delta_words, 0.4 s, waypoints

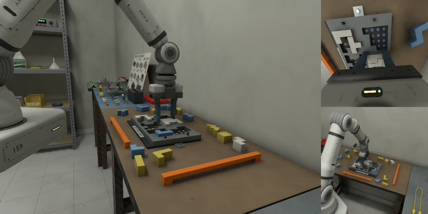R 21 188 653, 0 100 -1, 93 0 37, 46. Camera 221, 0 22 98, 100 -2 0

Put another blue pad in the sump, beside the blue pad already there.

R right 0 open 15
